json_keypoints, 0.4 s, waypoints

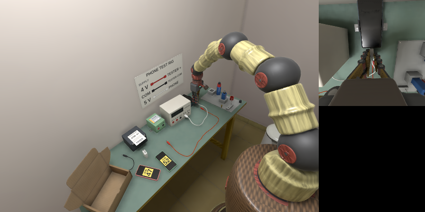R 537 -516 50, 2 0 -100, -30 -95 0, 11. Base. Camera 203 426 844, 46 -63 -63, -86 -49 -14
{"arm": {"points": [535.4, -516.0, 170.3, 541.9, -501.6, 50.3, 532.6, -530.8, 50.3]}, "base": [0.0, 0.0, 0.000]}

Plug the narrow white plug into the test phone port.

{"arm": {"points": [550.2, -520.4, 173.4, 559.5, -513.2, 53.6, 553.4, -532.3, 53.7]}, "base": [0.1, -0.1, 0.000]}
